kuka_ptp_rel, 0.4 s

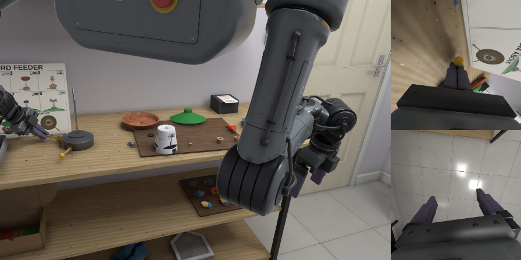R joints -27 -5 8 127 54 -99 57, 248 -309 135, 9 13 -99, 88 -48 2, 94. L joints -5 73 -69 58 25 25 13, 277 665 31, 62 -14 -77, 78 20 59, 7. Torso joints 590. Base. Camera -509 -285 576, 85 34 -40, 39 -92 7

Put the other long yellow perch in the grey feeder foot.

R: PTP_REL {A1 -0.05, A2 -0.05, A3 -0.07, A4 0.01, A5 0.01, A6 0.06, A7 0.02}
L: PTP_REL {A1 -0.01, A2 -0.01, A3 0.10, A4 0.08, A5 -0.13, A6 -0.08, A7 -0.11}
L: GRIP(0.0)
